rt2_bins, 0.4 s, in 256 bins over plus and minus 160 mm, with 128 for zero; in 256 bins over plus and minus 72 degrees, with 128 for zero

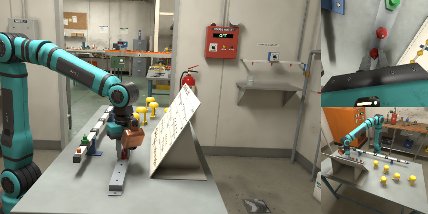R 593 -133 39, 0 0 -100, 76 65 0, 22. Camera 865 -1007 446, -16 96 -24, 98 17 4

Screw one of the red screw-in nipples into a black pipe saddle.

0 128 128 138 128 128 129 255
